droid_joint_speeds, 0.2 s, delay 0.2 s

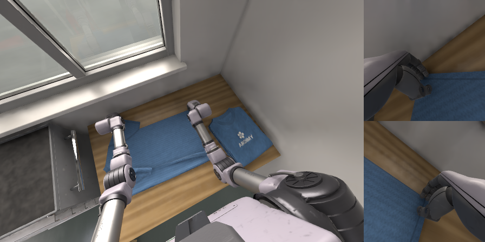R joints 8 -3 85 -5 -56 3, 533 -252 23, 1 0 -100, 100 -4 1, 22, tips 15 29 123, 22 65 125, 5 68 125, -13 69 121, -33 70 109. L joints 38 -3 40 -2 -41 0, 675 236 22, 0 0 -100, -100 4 0, 22, tips 16 -30 123, 22 -66 125, 5 -68 125, -13 -69 122, -33 -70 110. Torso joints 523. Base. Camera 210 -24 830, 33 -16 -93, -43 -90 0

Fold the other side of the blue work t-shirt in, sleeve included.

[0.00, 0.00, -0.02, 0.00, 0.02, 0.00, 0.72, 0.000, 0.000, 0.000, 0.000, 0.000, 0.000, 0.000, 0.000, 0.000, 0.000, 0.000, 0.000, 0.000, 0.000, 0.000, 0.00, 0.00, 0.00, 0.00, 0.00, 0.00, 0.71, 0.000, 0.000, 0.000, 0.000, 0.000, 0.000, 0.000, 0.000, 0.000, 0.000, 0.000, 0.000, 0.000, 0.000, 0.000, 0.000, 0.000, 0.000, 0.00]
